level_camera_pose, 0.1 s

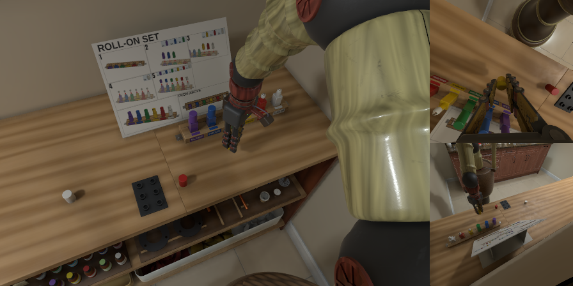R 98 711 503, -1 100 -1, -61 -1 -80, 23. Base. Camera 796, 5 82 57, 100 -6 0
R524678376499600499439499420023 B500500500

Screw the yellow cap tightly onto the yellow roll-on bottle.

R528672387499600500482500402014
